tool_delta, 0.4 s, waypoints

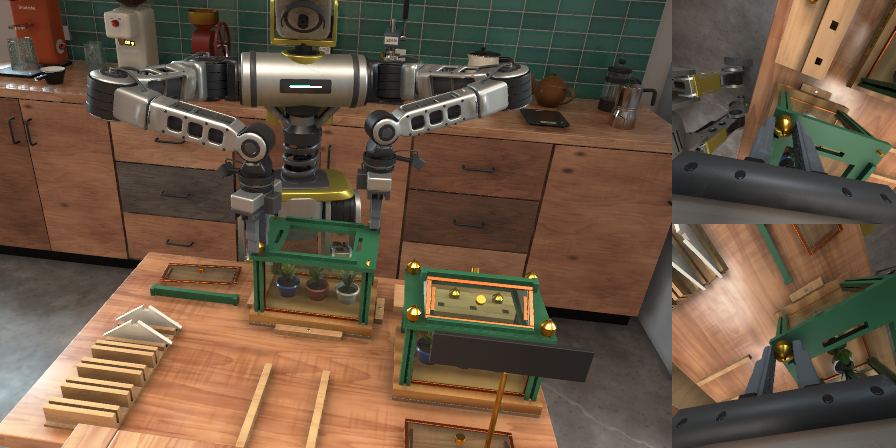R -130 544 963, 0 100 0, 41 0 91, 23. L 109 544 1083, 0 100 0, -2 0 -100, 24. Base. Camera 735, 2 46 89, 100 -5 0

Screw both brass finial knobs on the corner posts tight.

R500500500500500521477 L500500500500500521476 B500500500
